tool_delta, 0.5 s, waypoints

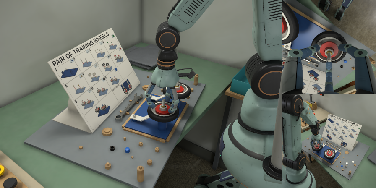R 82 510 747, 0 100 0, -43 0 -90, 58, tips 0 -37 147, 32 18 147, -32 18 147. Base. Camera 644, 0 53 85, 100 0 0

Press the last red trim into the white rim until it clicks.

R500500500500500500471t500512499i488494499m511493499 B500500500
